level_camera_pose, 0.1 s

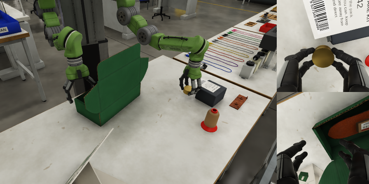R -238 536 686, 8 99 -15, 88 1 48, 90, tips 18 -53 147, 18 53 147, -18 53 147, -18 -54 147. L 288 604 843, 0 100 0, 45 0 -89, 43, tips 20 30 146, 18 -29 146, -18 -27 146, -18 28 146. Base. Camera 663, 2 60 80, 100 -3 0
R440634421508599485588501548090t500500500i500500500m500500500r500500500 L572651461500600500545500411043t500500500i500500500m500500500r500500500 B500500500

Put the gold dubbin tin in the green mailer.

R440634421508599485588501548091 L572641460500600500545500411028t499480494i500530489m500527490r500472490
